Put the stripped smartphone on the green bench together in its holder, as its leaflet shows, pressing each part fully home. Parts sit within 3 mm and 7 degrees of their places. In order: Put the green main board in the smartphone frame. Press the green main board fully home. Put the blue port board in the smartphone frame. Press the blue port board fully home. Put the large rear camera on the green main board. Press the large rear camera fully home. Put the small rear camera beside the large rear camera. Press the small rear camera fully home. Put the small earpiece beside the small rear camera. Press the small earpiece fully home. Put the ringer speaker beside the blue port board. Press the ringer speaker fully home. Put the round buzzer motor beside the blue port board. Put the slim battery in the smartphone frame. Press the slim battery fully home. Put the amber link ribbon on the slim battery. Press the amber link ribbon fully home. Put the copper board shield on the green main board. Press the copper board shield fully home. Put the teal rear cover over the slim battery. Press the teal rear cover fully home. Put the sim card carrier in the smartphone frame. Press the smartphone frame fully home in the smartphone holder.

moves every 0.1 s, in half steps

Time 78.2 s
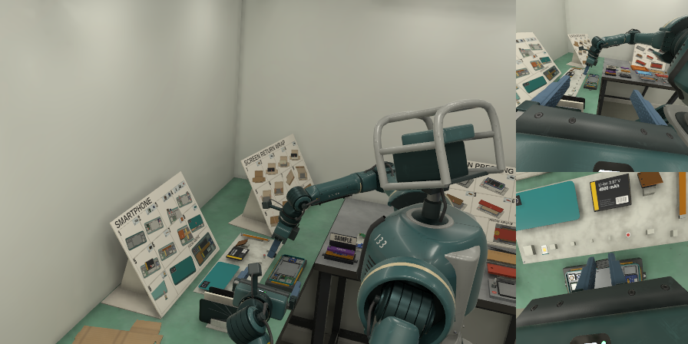C520 R523714640468594509527500596023e612650657 L519666525527510596596510472110e549709438

R555510551502510499500
R540514539502508499500
R523516523
R511514510
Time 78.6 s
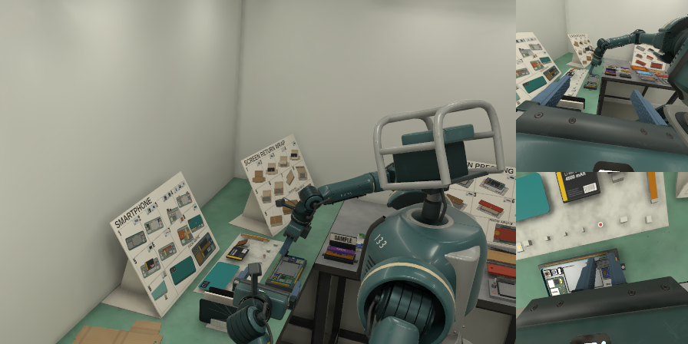C520 R532717649468594511532500595023e621649656 L519666525527510596596510472110e549709438

R504510502
hold
hold
R498500501
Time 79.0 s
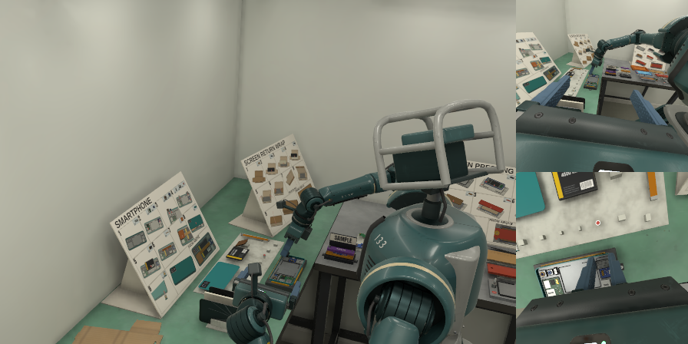C520 R533718649468594511532500595023e622649656 L519666525527510596596510472110e549709438

hold
R500500500
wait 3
R500506500
R499510498499502498500
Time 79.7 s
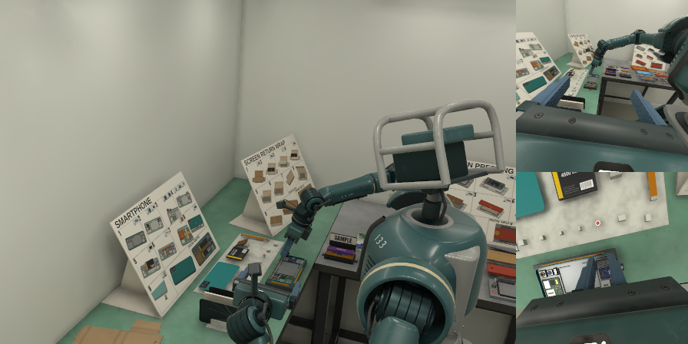C520 R533718649468594511532500595023e622649656 L519666525527510596596510472110e549709438

R499510498
R500508500
R501506502
R498504501
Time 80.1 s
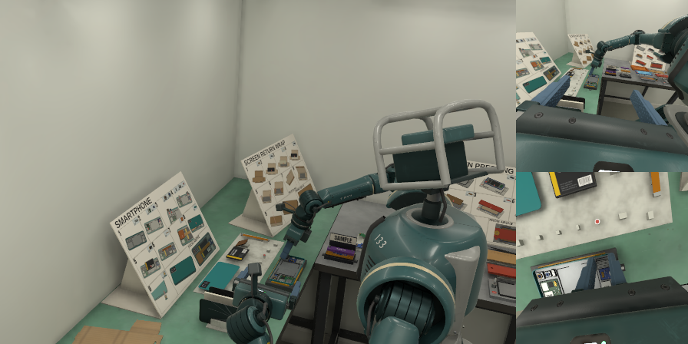C520 R533720649469594511533500594023e621650656 L519666525527510596596510472110e549709438

R498502501
R500502500500500500510
R502500499500500500505
R500500500
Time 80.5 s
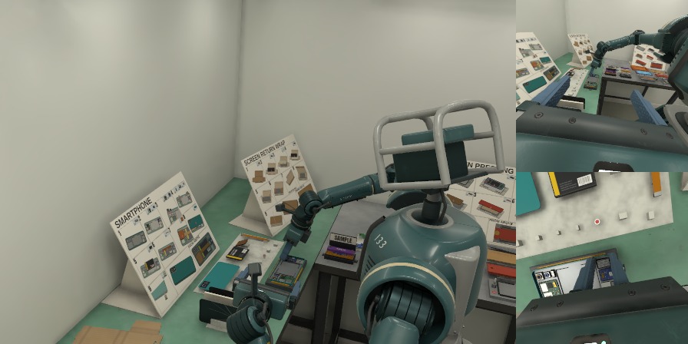C520 R533721649469594511533500594028e621650656 L519666525527510596596510472110e549709438

hold
hold
R500496500
R500492500
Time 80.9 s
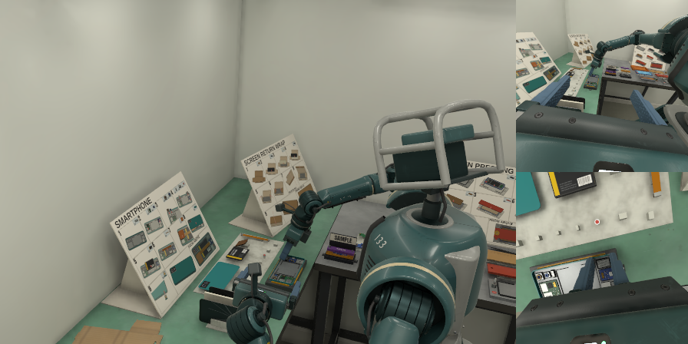C520 R533720649469594511533500594028e621650656 L519666525527510596596510472110e549709438

R500492500
hold
hold
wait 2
R498500501499500498472
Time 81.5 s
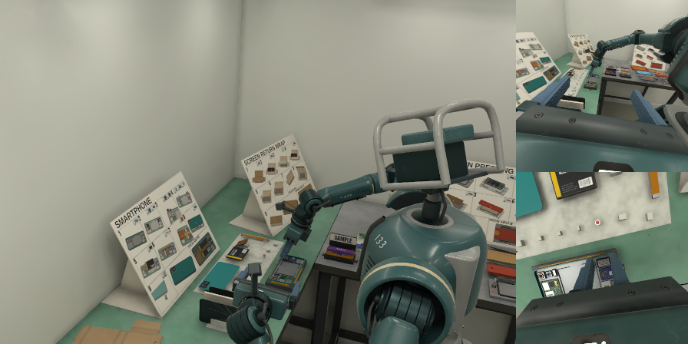C520 R533719649469594511533500594028e621650656 L519666525527510596596510472110e549709438

hold
hold
hold
hold
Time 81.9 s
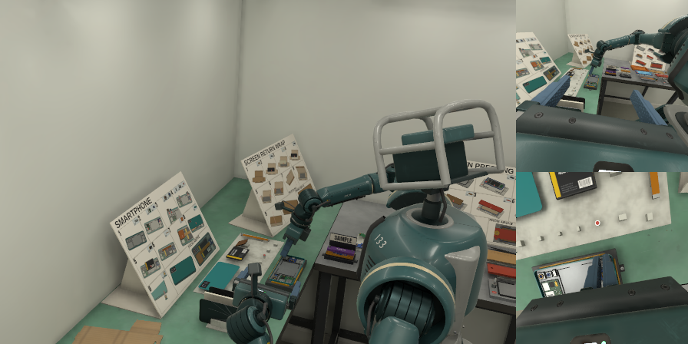C520 R532719649470595511533500594001e620650656 L519666525527510596596510472110e549709438

hold
R500502500
R500506500
R500510500
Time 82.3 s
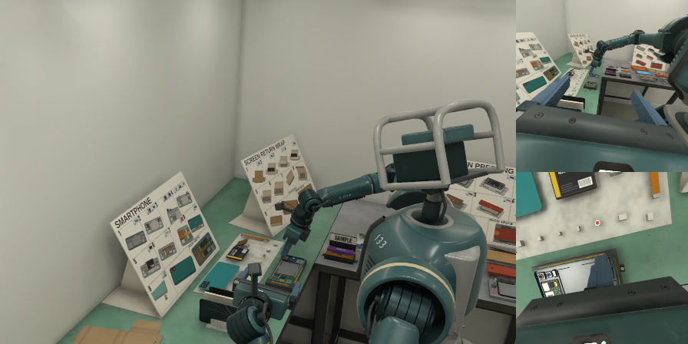C520 R532720649470595511533500594000e620650656 L519666525527510596596510472110e549709438

R500514500
R500514500
hold
hold
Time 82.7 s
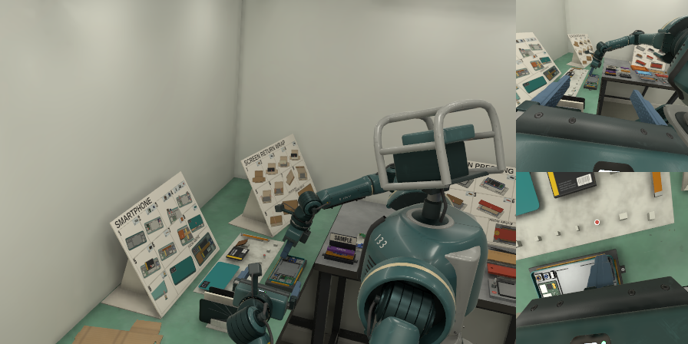C520 R532721649469595511533500594000e620650656 L519666525527510596596510472110e549709438

R498490501
R492474502500500500518
R468468513501498502500
R444476523500496500500
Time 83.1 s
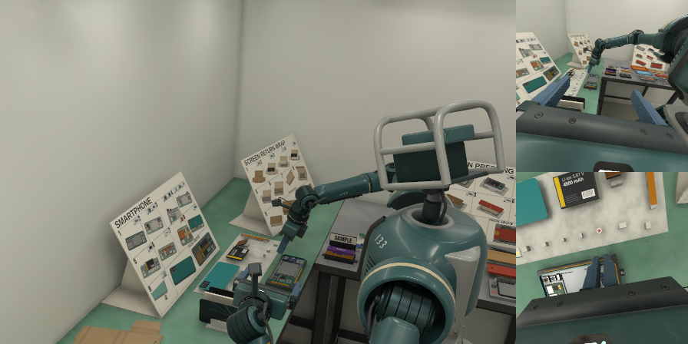C520 R528716651469594511532500595012e618650657 L519666525527510596596510472110e549709438

R432492527500496500500
R436508525501496502500e441500499
R455518518e458504497
R476520510e477508497
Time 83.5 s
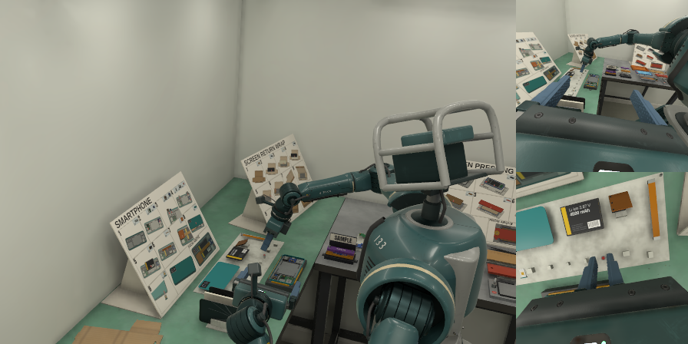C520 R516718656469594510530500595018e607651656 L519666525527510596596510472110e548710438

R492518502
R498510501
hold
R500502500
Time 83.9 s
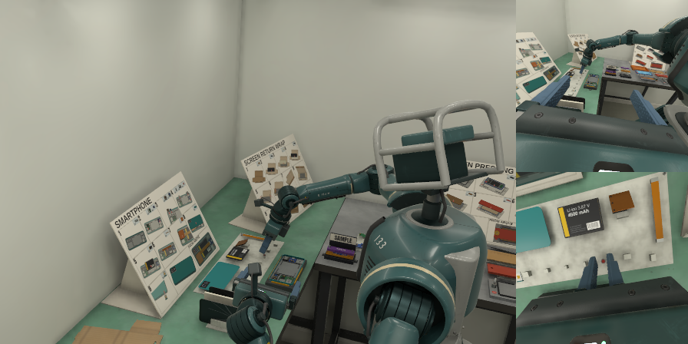C520 R516720656468594510530500595018e605652656 L519666525527510596596510472110e548710438

hold
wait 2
R500508500500508500500
R501516502500514500500
R501518502500510500500
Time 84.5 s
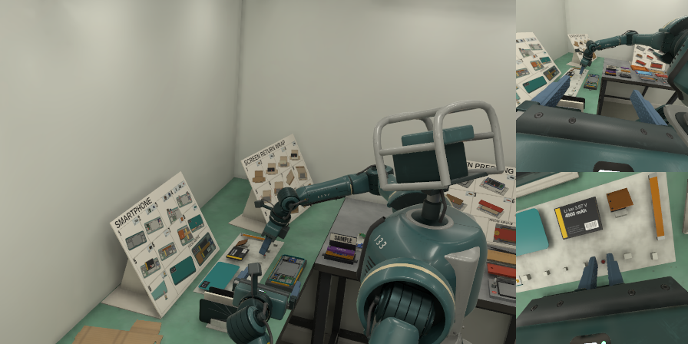C520 R516722656469594511534500594018e605652656 L519666525527510596596510472110e548710438

R500514500
R498510501
hold
R500502500
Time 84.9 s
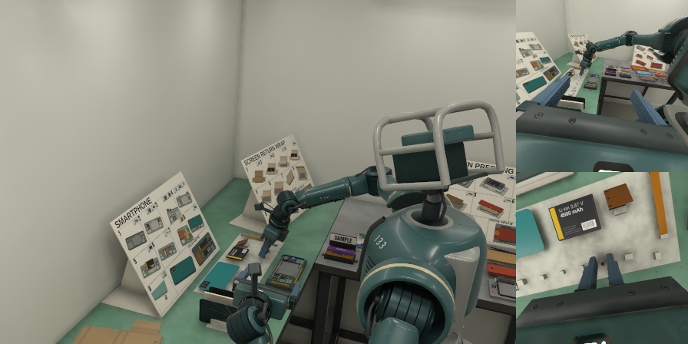C520 R515724657469594512536500593018e604653656 L519666525527510596596510472110e548710438

R502502499500500500497
hold
hold
R500500500500500500497
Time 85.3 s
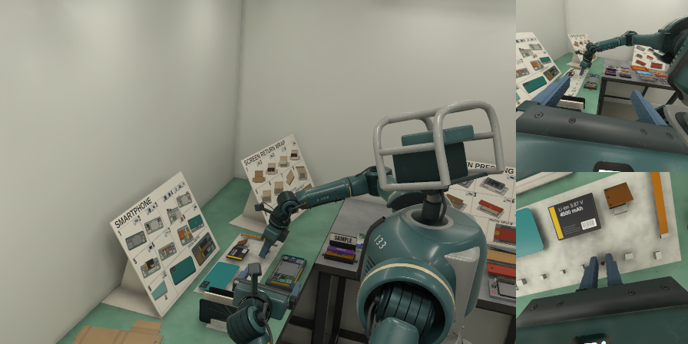C520 R516725656469594512536500593015e604653656 L519666525527510596596510472110e548710438

hold
R498500501500500500497
hold
R500500500500500500497
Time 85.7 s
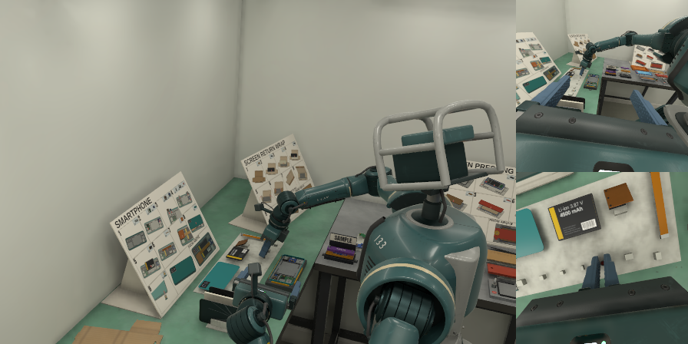C520 R515725657469594512536500593009e604653656 L519666525527510596596510472110e548710438

hold
hold
hold
hold
R503480501
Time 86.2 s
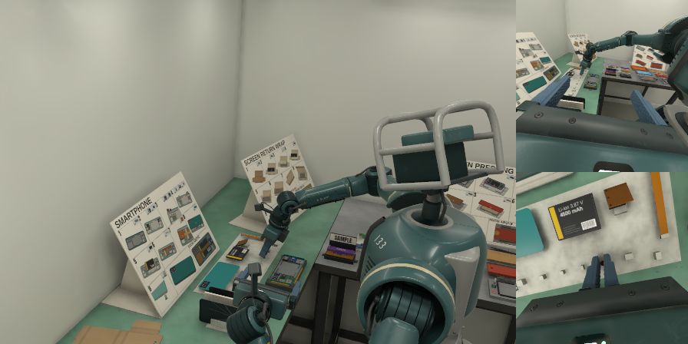C520 R516725656469594512536500593009e604653656 L519666525527510596596510472110e548710438

R508462498
R531454490
R558460483500498500500
R577474481500496500500
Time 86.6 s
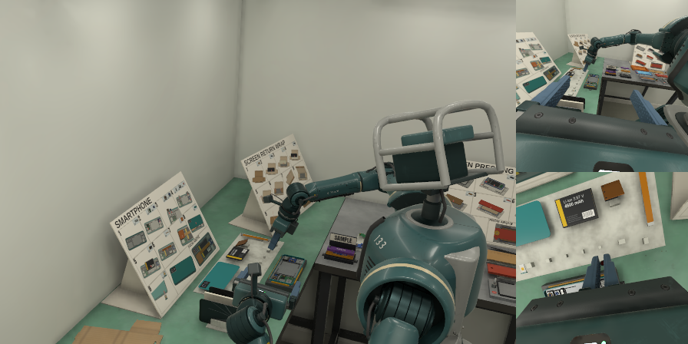C520 R525715654469594512535500593009e612650657 L519666525527510596596510472110e548710438

R587488477499496498500
R584500477499496498500
R575508478
R555514483498498501500
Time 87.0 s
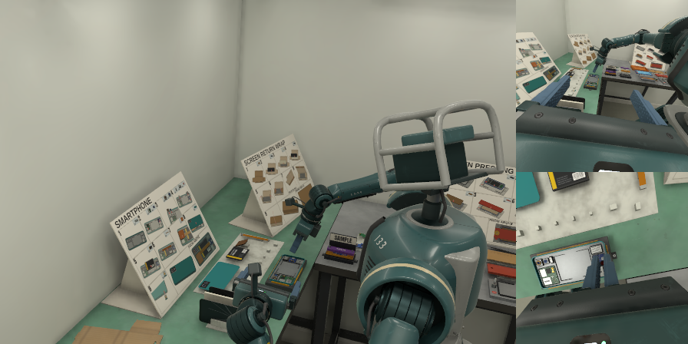C520 R542716649469594511533500594009e629648655 L519666525527510596596510472110e548710438

R536514490
R517512497499498498500
R504508500
hold
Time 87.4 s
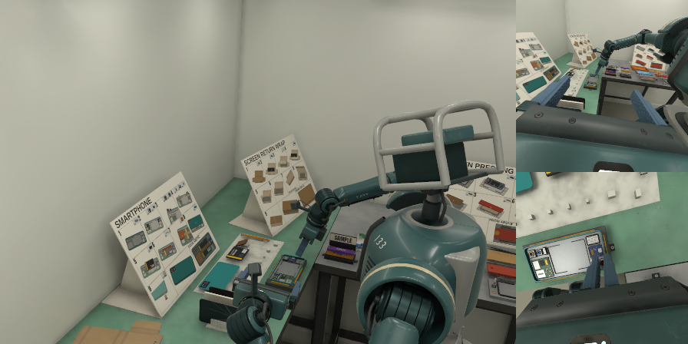C520 R545718648469594511532500595009e633647654 L519666525527510596596510472110e548710438

R500502500
R500502500
hold
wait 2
R500504500
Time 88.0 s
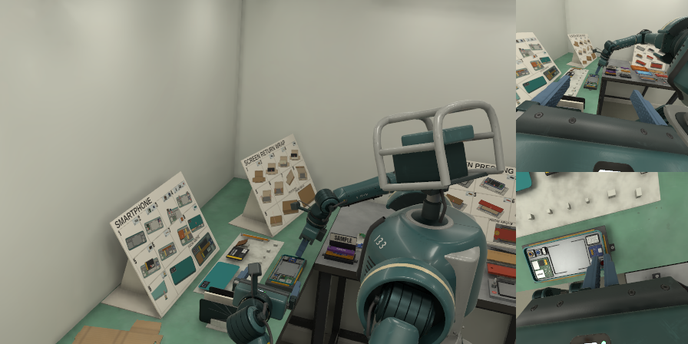C520 R545718648469594511532500595009e633647654 L519666525527510596596510472110e548710438

R500510500
R502512499
R502510499
R500506500
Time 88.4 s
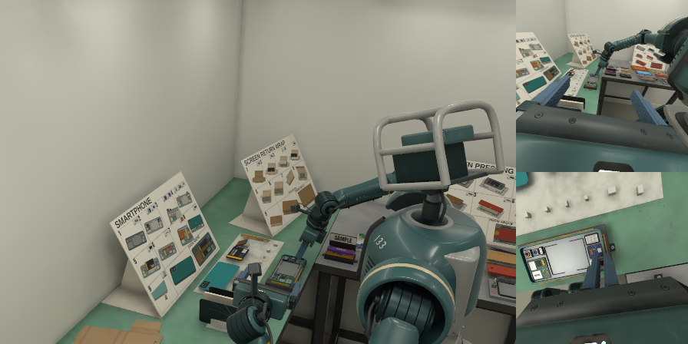C520 R545720648469594511532500595009e633647654 L519666525527510596596510472110e548710438

hold
hold
R500502500500500500506
hold
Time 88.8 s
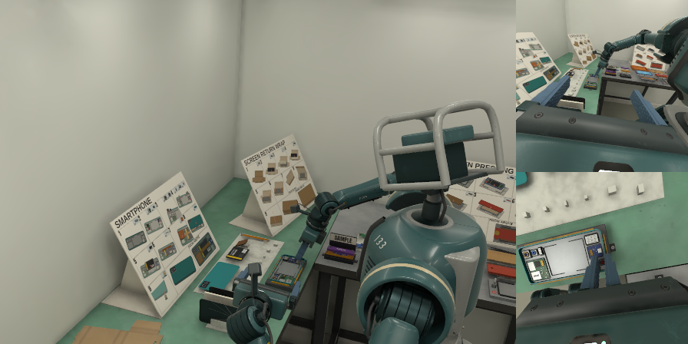C520 R545721648469594511532500595015e632648655 L519666525527510596596510472110e548710438

R500500500
hold
R500498500
R500492500
R500486500
